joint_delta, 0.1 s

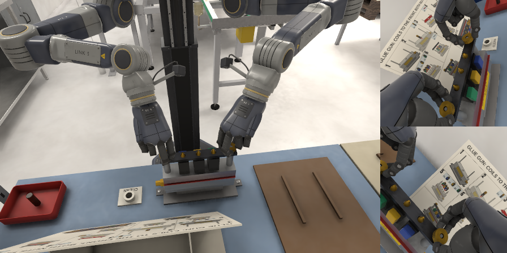R joints 38 88 -91 101 59 -65 54, 531 -87 1030, 0 0 -100, 96 27 0, 19, tips 15 29 124, 23 63 125, 6 64 125, -10 42 56, -22 41 51. L joints 41 96 -97 93 91 -45 6, 532 86 1030, 0 0 -100, -69 73 0, 18, tips 15 -30 124, 25 -63 126, 6 -64 125, -10 -42 57, -22 -41 51. Torso joints 629. Base. Camera 920 -44 1483, -72 5 -69, 11 99 -4

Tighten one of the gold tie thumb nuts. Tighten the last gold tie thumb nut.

R435503493492437373711485t502522493i499491497m500490496r500500500l500500500 L489415582419600394195485t502479493i497515495m500509496r500498499l500499499 T502 B500500500
